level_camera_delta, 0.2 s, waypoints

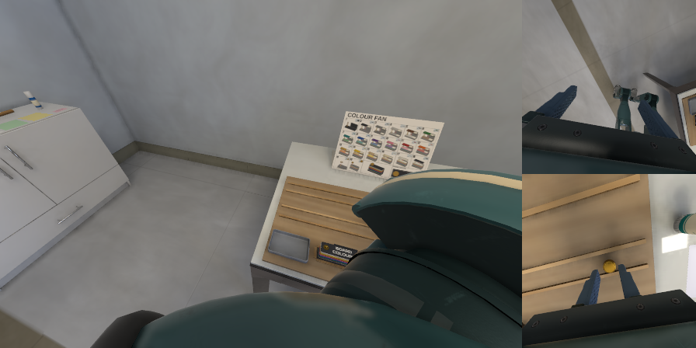R 473 554 322, 1 100 -1, 95 -1 -32, 34. L -493 211 33, 0 100 0, 82 0 57, 110. Base. Head -35 41. Camera 611, 0 66 75, 100 0 0

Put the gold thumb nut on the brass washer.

R500510500 L500500500 B500500500
